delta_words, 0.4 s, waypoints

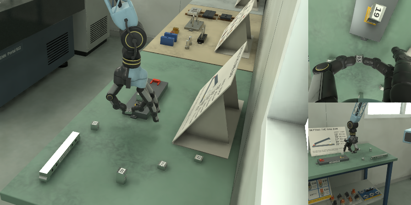R -39 645 1036, 0 100 0, 100 0 -8, 16, tips 0 -22 158, 30 99 175, 0 17 160, -30 98 175. Base. Camera 709, 4 51 86, 100 -8 0

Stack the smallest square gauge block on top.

R right 15 up 33 away 45 cw 6 close 15t500505497i500496501m500492496r500498501 B500500500
